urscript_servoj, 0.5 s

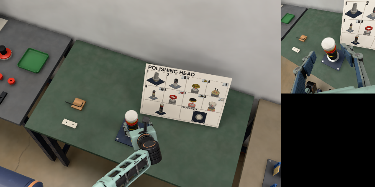R joints -20 -19 -61 124 33 53 92, 397 -156 300, 63 34 -69, 47 -88 0, 76. Torso joints 304. Base. Camera -153 -289 1614, 47 10 -88, 20 -98 0
servoj([-0.3440, -0.3337, -1.0675, 2.1656, 0.5827, 0.9281, 1.6030])
rq_move(115)
set_torso([0.304])
set_base([0.000, 0.000, 0.0000])

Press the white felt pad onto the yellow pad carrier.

halt
